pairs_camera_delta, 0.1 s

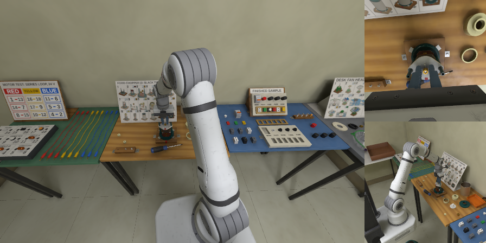R -106 4 813, -1 71 70, 100 -2 3, 16. Base. Camera 710, 0 -71 -71

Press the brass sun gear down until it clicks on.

position x=+0 y=-2 z=-9 rotation rx=+0.5 ry=+0.3 rz=-0.3 | base forward=+0 left=+0 turn_left=+0.0
